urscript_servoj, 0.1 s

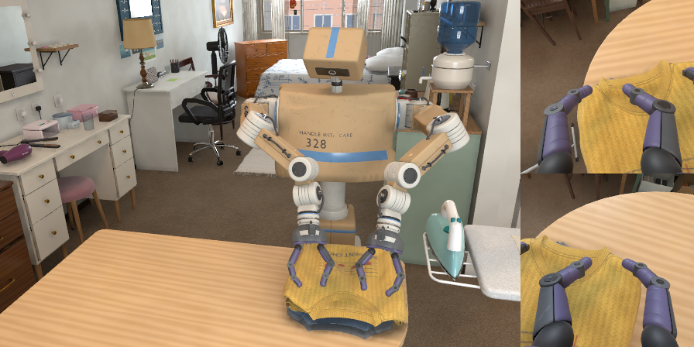R joints 99 -4 -122 66 -46 -17 -114, 612 -47 119, 64 7 -77, 12 -99 0, 45, tips 0 -31 146, 0 30 146. L joints 100 10 -123 72 -36 -14 -132, 626 119 121, 61 -19 -77, -30 -95 0, 45, tips 0 31 146, 0 -30 146. Torso joints 505. Base. Camera 1628 -16 831, -92 -14 -37, -14 99 -3
servoj([1.7253, -0.0619, -2.1364, 1.1475, -0.7947, -0.2941, -1.9886]) # right
rq_move(164) # right
set_thumb([0.000, -0.031, 0.146]) # right
set_index([0.000, 0.030, 0.146]) # right
servoj([1.7393, 0.1711, -2.1443, 1.2621, -0.6215, -0.2364, -2.3105]) # left
rq_move(164) # left
set_thumb([0.000, 0.031, 0.146]) # left
set_index([0.000, -0.030, 0.146]) # left
set_torso([0.505])
set_base([0.000, 0.000, 0.0000])

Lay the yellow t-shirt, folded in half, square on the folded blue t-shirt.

servoj([1.6775, -0.0766, -2.1618, 1.1069, -0.7552, -0.3068, -2.0049]) # right
rq_move(163) # right
set_thumb([0.000, -0.032, 0.146]) # right
set_index([0.000, 0.031, 0.147]) # right
servoj([1.6834, 0.1597, -2.1453, 1.2210, -0.5893, -0.2563, -2.3408]) # left
rq_move(163) # left
set_thumb([0.000, 0.032, 0.146]) # left
set_index([0.000, -0.031, 0.146]) # left
set_base([0.000, 0.000, 0.0003])
